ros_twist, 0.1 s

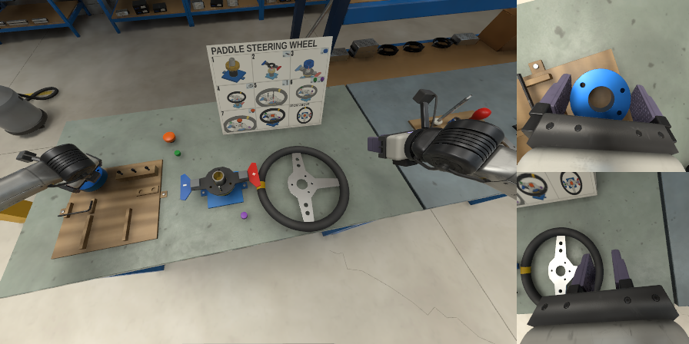R 507 -330 182, 63 14 -77, 21 -98 0, 29. L 474 580 49, 18 59 -79, 95 -30 0, 91. Base. Head 0 63. Camera 223 0 564, 45 0 -89, 0 -100 0

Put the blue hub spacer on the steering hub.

right_twist: {linear: {x: 0.000, y: 0.000, z: 0.000}, angular: {x: 0.00, y: 0.00, z: 0.00}}
right_gripper: {position: 0.029}
left_twist: {linear: {x: 0.000, y: -0.117, z: 0.090}, angular: {x: -0.01, y: 0.02, z: -0.51}}
left_gripper: {position: 0.081}
cmd_vel: {linear: {x: 0.000, y: 0.000}, angular: {z: 0.00}}
head: {pan: 0.00, tilt: 0.00}
